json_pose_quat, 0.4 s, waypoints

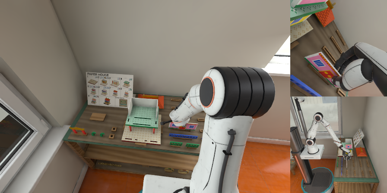R 562 -61 847, -1 -43 -90, 100 0 -1, 15, tips 22 49 177, 33 86 178, 9 85 178, -14 57 94, -30 56 84. Base. Camera 23 165 1615, 71 8 -70, 11 -99 0
{"arm": {"position": [0.562, -0.061, 0.847], "rotation": [0.153, 0.689, 0.691, -0.157], "gripper": 0.015, "thumb": [0.022, 0.049, 0.177], "index": [0.033, 0.086, 0.178], "middle": [0.009, 0.085, 0.178], "ring": [-0.014, 0.057, 0.094], "little": [-0.030, 0.056, 0.084]}, "base": [0.000, 0.000, 0.000]}

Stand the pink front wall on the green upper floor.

{"arm": {"position": [0.562, -0.061, 0.841], "rotation": [0.154, 0.689, 0.691, -0.156], "gripper": 0.001, "thumb": [0.021, 0.057, 0.177], "index": [0.033, 0.079, 0.178], "middle": [0.009, 0.077, 0.178]}}
